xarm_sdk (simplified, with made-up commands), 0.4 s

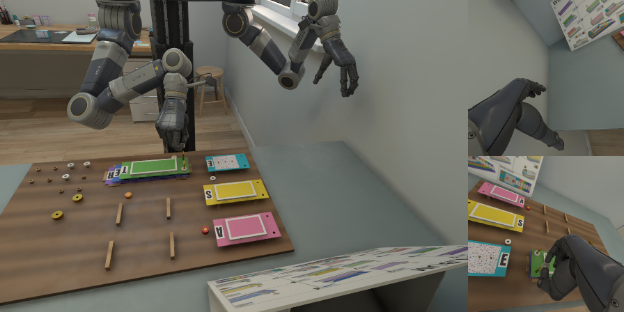R 435 -142 880, 9 10 -99, 79 -61 1, 3, tips 18 33 106, 18 59 108, 6 43 69, -10 41 61, -21 40 56. L 495 337 1032, 4 1 -100, -99 -10 -4, 96, tips 15 12 123, 21 -106 124, 4 -106 125, -13 -107 122, -28 -104 102. Base. Camera 1000 -305 1311, -67 41 -62, 47 88 8
right.set_servo_cartesian([434.7, -141.9, 879.9, 179.6, -7.7, 52.5])
right.set_gripper_position(27)
right.move_thumb(18.1, 33.0, 106.1)
right.move_index(18.2, 58.7, 108.3)
right.move_middle(6.5, 43.3, 68.6)
right.move_ring(-10.0, 41.0, 61.2)
right.move_little(-21.4, 39.7, 55.5)
left.set_servo_cartesian([495.0, 337.1, 1032.4, -177.8, 0.3, -84.0])
left.set_gripper_position(850)
left.move_thumb(15.1, 12.0, 123.1)
left.move_index(21.1, -105.7, 124.2)
left.move_middle(4.0, -106.2, 125.3)
left.move_ring(-12.5, -106.9, 121.6)
left.move_little(-28.1, -104.4, 102.2)
base.move(0.0, 0.0, 0.0)

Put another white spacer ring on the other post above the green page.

right.set_servo_cartesian([436.9, -143.1, 865.1, 179.7, -7.6, 52.5])
right.set_gripper_position(4)
right.move_thumb(17.8, 34.1, 105.1)
right.move_index(18.4, 55.5, 106.8)
right.move_middle(6.4, 43.3, 69.1)
right.move_ring(-10.1, 40.7, 61.6)
right.move_little(-20.9, 39.3, 55.9)
left.set_servo_cartesian([495.1, 336.9, 1032.4, -177.8, 0.3, -84.0])
left.move_thumb(15.0, 12.0, 123.1)
base.move(0.1, 0.2, 0.0)
